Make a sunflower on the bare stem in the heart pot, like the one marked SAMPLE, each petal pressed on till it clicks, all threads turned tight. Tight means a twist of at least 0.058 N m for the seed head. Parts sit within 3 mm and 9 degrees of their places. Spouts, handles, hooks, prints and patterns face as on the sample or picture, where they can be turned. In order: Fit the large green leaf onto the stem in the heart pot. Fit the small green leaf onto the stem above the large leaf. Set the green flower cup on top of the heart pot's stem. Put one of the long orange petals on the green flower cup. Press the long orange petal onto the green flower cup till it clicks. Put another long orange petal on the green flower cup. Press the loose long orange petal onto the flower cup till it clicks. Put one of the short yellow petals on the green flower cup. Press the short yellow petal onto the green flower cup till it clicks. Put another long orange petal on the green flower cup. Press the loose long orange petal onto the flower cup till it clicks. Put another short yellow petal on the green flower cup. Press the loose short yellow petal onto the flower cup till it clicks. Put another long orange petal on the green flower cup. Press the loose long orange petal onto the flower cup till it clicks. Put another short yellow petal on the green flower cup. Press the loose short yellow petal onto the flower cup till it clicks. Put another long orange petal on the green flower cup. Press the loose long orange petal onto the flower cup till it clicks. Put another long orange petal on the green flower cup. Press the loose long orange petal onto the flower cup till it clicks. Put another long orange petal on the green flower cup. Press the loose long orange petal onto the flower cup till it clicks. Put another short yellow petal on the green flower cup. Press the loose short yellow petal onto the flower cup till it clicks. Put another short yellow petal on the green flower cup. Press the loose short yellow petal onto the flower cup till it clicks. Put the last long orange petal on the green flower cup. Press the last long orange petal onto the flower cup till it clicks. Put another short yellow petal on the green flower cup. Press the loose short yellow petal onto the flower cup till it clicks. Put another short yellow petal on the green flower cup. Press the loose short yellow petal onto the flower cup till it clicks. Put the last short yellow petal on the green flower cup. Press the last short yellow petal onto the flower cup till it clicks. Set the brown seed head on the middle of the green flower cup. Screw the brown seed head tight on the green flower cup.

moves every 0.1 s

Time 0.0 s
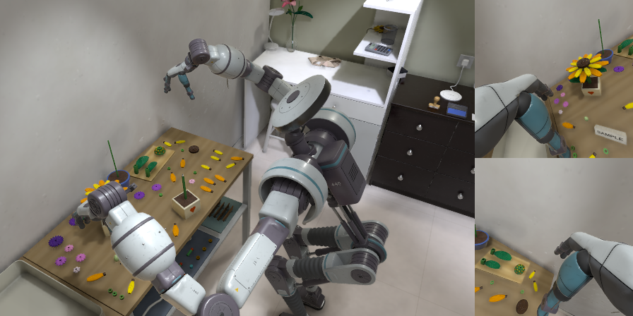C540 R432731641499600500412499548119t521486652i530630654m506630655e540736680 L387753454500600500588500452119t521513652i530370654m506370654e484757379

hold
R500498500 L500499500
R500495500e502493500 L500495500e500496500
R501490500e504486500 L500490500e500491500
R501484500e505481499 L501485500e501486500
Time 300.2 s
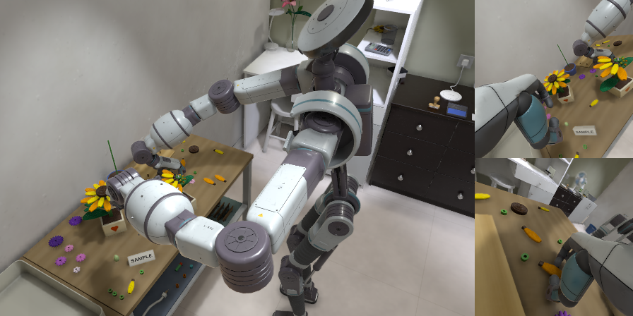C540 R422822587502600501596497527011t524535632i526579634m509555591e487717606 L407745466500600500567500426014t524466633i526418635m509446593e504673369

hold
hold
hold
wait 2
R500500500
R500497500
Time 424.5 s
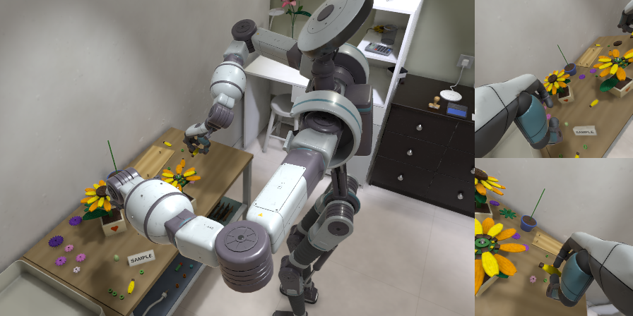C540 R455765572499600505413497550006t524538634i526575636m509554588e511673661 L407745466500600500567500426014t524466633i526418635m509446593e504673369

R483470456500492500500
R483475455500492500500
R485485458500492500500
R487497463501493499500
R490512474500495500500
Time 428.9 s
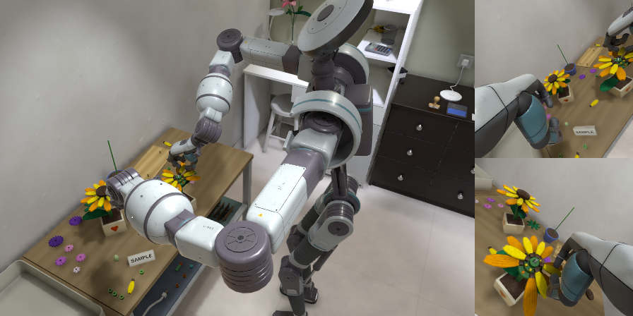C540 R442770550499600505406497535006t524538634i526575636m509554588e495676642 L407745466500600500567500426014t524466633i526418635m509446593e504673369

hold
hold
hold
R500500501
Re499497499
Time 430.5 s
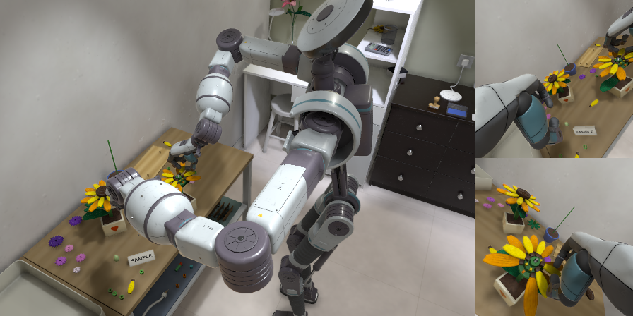C540 R442771550499600505406497535006t524538634i526575636m509554588e495676642 L407745466500600500567500426014t524466633i526418635m509446593e504673369

R500500500501501499500
R500500500503501499500
R500499500503500499500
R500499501503500499500
hold
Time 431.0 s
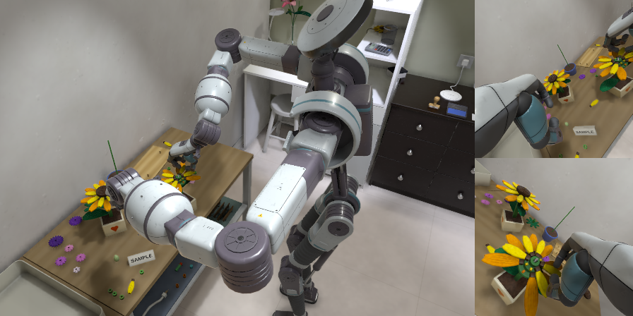C540 R442771550500600510407497535006t524538634i526575636m509554588e493675640 L407745466500600500567500426014t524466633i526418635m509446593e504673369

hold
R500500500
hold
hold
Rt500501500
Rt501500500i500499500
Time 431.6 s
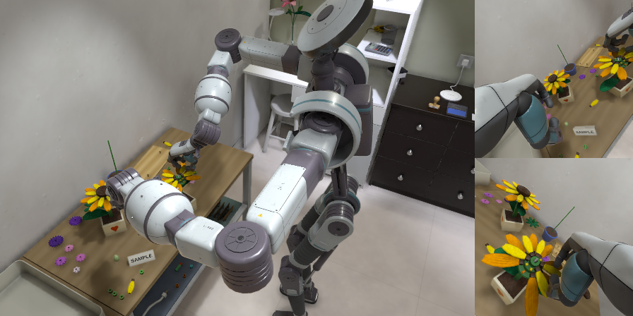C540 R442771550500600510407497535006t524538634i526575636m509554588e493674640 L407745466500600500567500426014t524466633i526418635m509446593e504673369

Rt500499500i500501500
hold
Rt500499500i500502500
Rt500498500i500502500
Rt500495500i499505500
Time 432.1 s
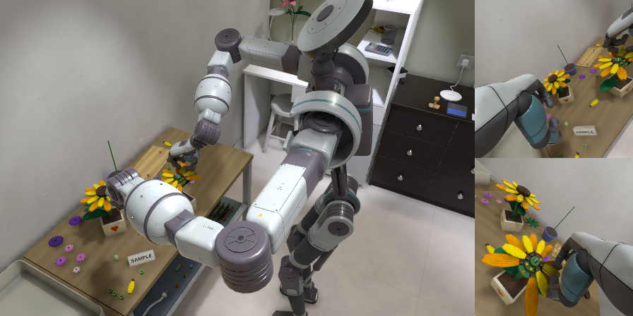C540 R442771550500600510407497535009t524536634i526578636m509554588e493674640 L407745466500600500567500426014t524466633i526418635m509446593e504673369

Rt500496500i499505500m500500502
Rt500498500
hold
R500498500
R500494500
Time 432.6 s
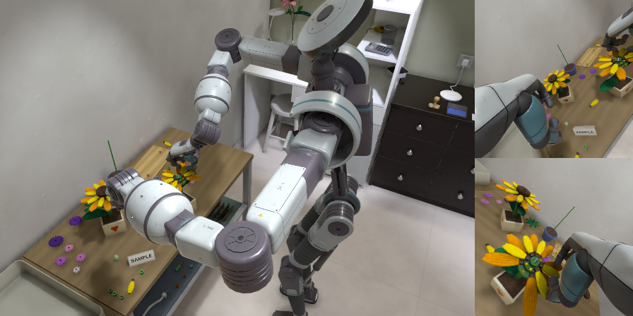C540 R443770550500600510407497535014t524533634i526582636m509554589e493674640 L407746466500600500567500426014t524466633i526418635m509446593e504673369

R501490498499499500500t500501500m500500502
R502488495498498499500
R504491490496497496500m500500503
R506496483493495493500
R507501481492495493500i500500499
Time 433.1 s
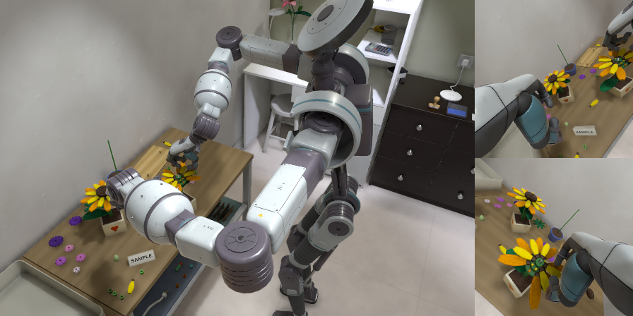C540 R445766544507600502405506530014t524534634i526582636m509554593e494672641 L407745466500600500567500426014t524466633i526418635m509446593e504673369

R506503484493496494500
R504505490495497496500
R501507495497498498500
R500509498
R499509500
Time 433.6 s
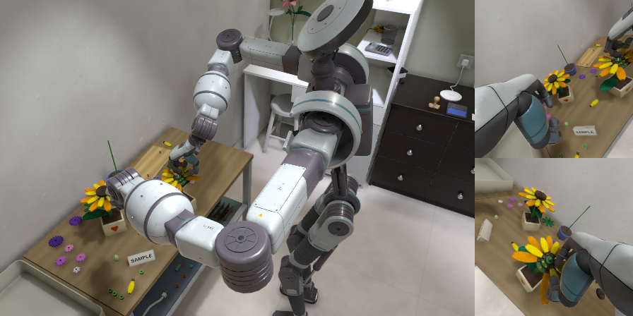C540 R446769540511599497404512526013t524534634i526582634m509554593e494676642 L407745466500600500567500426014t524466633i526418635m509446593e504673369

R499509500
R500510500i500501502
R500509500
Ri499503504
Ri499504504
Ri499505505
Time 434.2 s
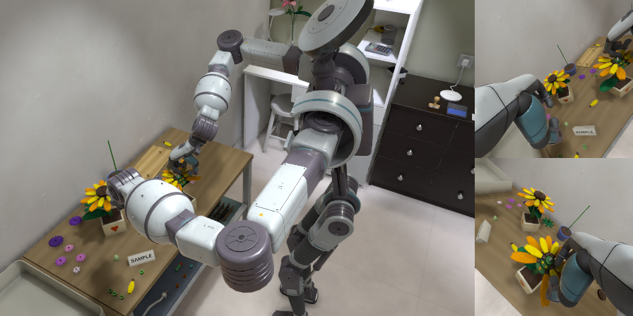C540 R445770541510599496404510526012t524534634i526579632m509554593e494677642 L407746466500600500567500426014t524466633i526418635m509446593e504673369

Ri498506505
R501506499i498507506
R501502499i498508506
R501494499i498508506
R500484500
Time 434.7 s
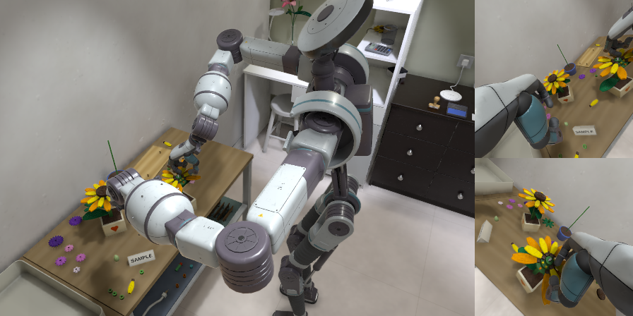C540 R446768540511599496404511526015t524534634i525585638m509554593e494676642 L407746466500600500567500426014t524466633i526418635m509446593e504673369

R499479500i499505502
R500481500i501498498
R501489500i501496497
Ri501496497
Ri500497498
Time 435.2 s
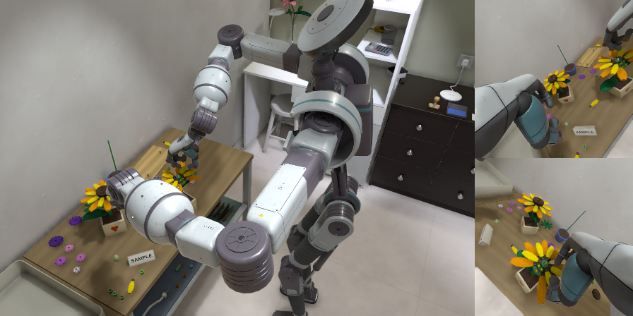C540 R446761540511599497404512526014t524534634i526583636m509554593e495671643 L407745466500600500567500426014t524466633i526418635m509446593e504673369

hold
hold
hold
hold
R500496500500500501500 L500497500
R500491500501500502500 L500492500
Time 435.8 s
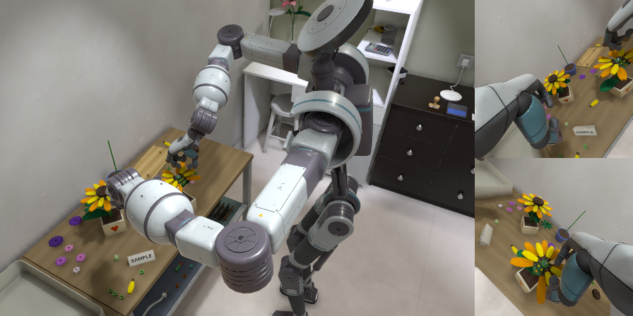C540 R446761540511599497404511526013t524534634i526582635m509554593e495671643 L407745466500600500567500426014t524466633i526418635m509446593e504673369

R501483500501500503500 L500483500
R502477500501500505500 L500476500
R501472500502500506500 L500472500
R501474500502500506500e501481499 L501475501
R501487499501500504500
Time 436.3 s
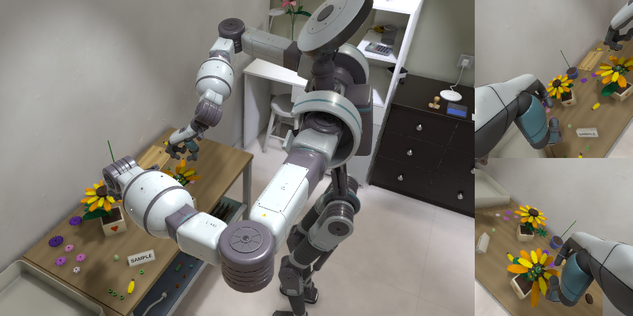C540 R446749540502600499403502526013t524534634i526582635m509554593e496663643 L407733466499600500567500426014t524466633i526418635m509446593e506672368

R500500500501500502500 L500500500
R500506500
hold
hold
L500500500
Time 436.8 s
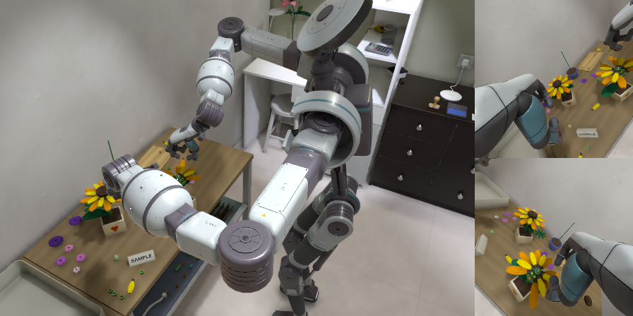C540 R446749540500600500403500526013t524534634i526582635m509554593e495663642 L407733466500600500567500426014t524466633i526418635m509446593e506672368

hold
R500500500
B500501500
B501504500
B501507500
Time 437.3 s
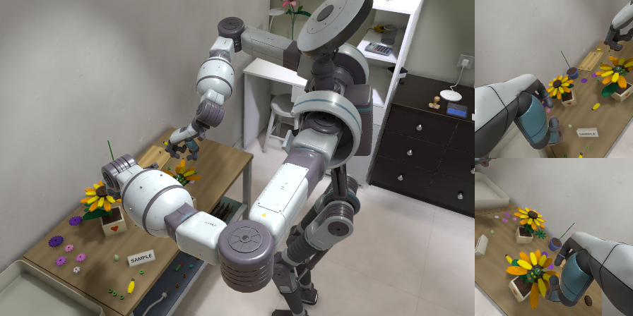C540 R446749540500600500403500526013t524534634i526582635m509554593e495663642 L406733466500600499567500426014t524466633i526418635m509446593e505672368

B502512500
B503516500
B504520500
R499501498500500500500 B504523500
B505526499
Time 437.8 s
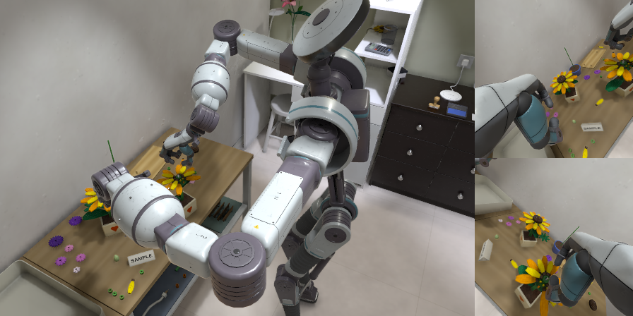C540 R441749531500600500403500526013t524534634i526582635m509554593e491663634 L401733457500600500567500426014t524466633i526418635m509446593e501671360

B505529499
B506532500
B506534500
R499500499 B506536500
B506537500
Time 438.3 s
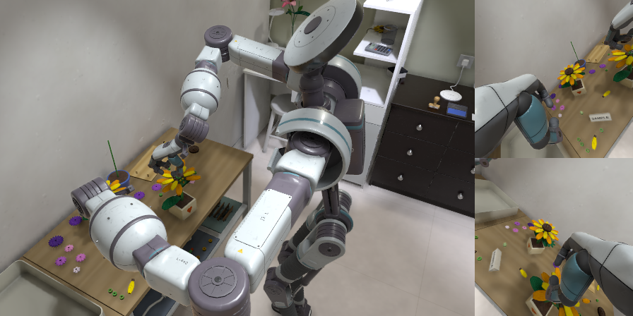C540 R432749515500600500403500526013t524534634i526582635m509554593e483663619 L393733441500600500567500425014t524466633i526418635m509446593e492672345

B507538500
B507539499
B507539499
B507539500
B507539500
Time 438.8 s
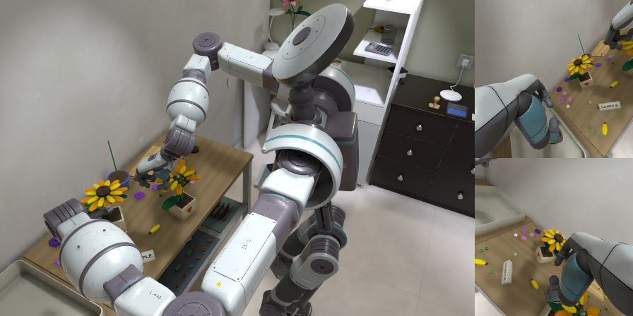C540 R422749496500600500403500526013t524534634i526582635m509554593e473663600 L383733423500600500567500425014t524466633i526418635m509446593e482672326

B507538500
B507536500
B506533500
B505531499
B505529499
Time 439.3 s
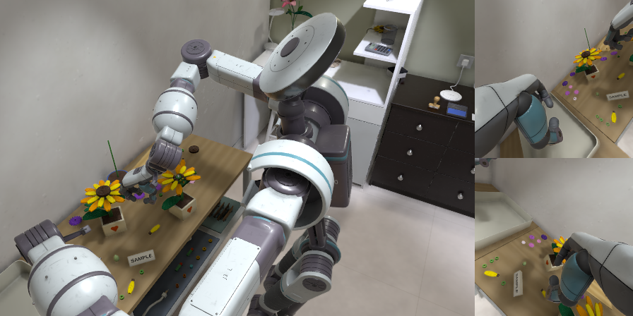C540 R413749480500600500403500526013t524534634i526582635m509554593e464663584 L374733407500600500566500425014t524466633i526418635m509446593e473672310

B505526500
B504523500
B503519500
B503515500
B502511500
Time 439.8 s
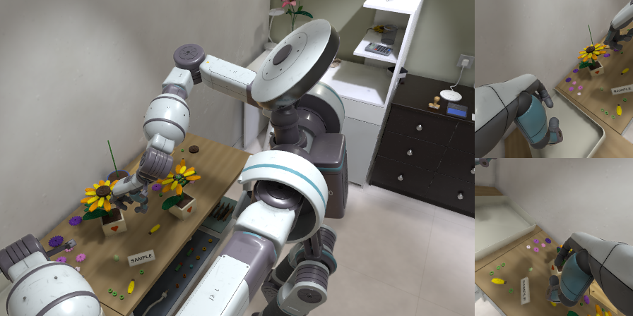C540 R408749471500600500403500526013t524534634i526582635m509554593e458663573 L368733397500600500566500425014t524466633i526418635m509446593e467672299

B501508500
hold
hold
hold
hold
